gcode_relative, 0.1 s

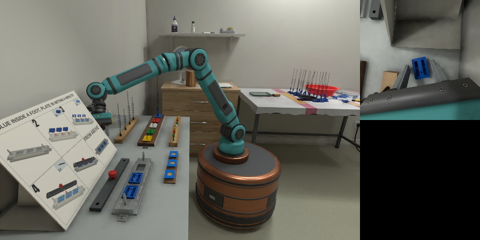R 806 492 27, -13 46 -88, 97 26 0, 52. Base. Camera 444 1354 434, -1 -94 -33, -100 0 1

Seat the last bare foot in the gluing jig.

G91 G1 X-0.3 Y0.4 Z0.4 A0.1 B-0.4 C0.0 S46.3
